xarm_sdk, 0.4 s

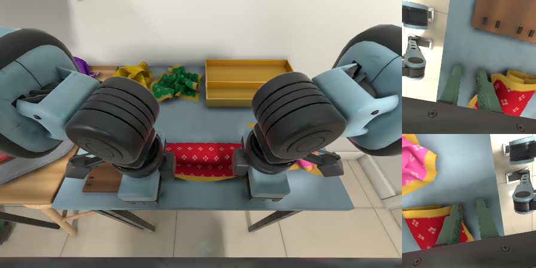R 367 -97 19, 0 0 -100, -100 3 0, 23. L 363 88 17, 1 0 -100, 100 0 1, 23. Base. Head 0 54. Camera 244 0 364, 58 0 -81, 0 -100 0
right.set_servo_cartesian([366.8, -97.4, 18.8, -179.8, 0.2, -91.5])
right.set_gripper_position(181)
left.set_servo_cartesian([363.4, 88.3, 17.1, 179.2, 0.0, 90.2])
left.set_gripper_position(180)
base.move(0.0, 0.0, 0.0)
head.move(0.1, 54.4)

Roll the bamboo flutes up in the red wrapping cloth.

right.set_servo_cartesian([358.3, -97.4, 24.3, -180.2, 0.2, -91.5])
left.set_servo_cartesian([354.7, 88.3, 23.6, 179.6, 0.0, 90.2])
